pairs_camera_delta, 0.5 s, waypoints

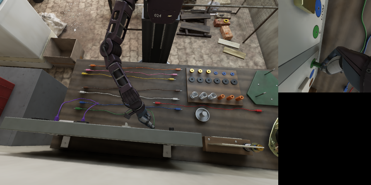R 65 174 654, 75 66 -5, -23 33 92, 0, tips 11 33 104, 13 46 106, 5 37 56, -8 34 50, -18 34 45. Base. Camera 739, -3 -36 -93

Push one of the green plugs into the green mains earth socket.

position x=+2 y=-3 z=+2 rotation rx=-0.4 ry=+0.3 rz=+0.1 thumb thumb_x=+2 thumb_y=+7 thumb_z=-2 index index_x=+1 index_y=-9 index_z=-3 middle middle_x=+0 middle_y=+0 middle_z=+0 ring ring_x=+0 ring_y=+0 ring_z=+0 little little_x=+0 little_y=+0 little_z=+0 | base forward=+0 left=+0 turn_left=+0.0
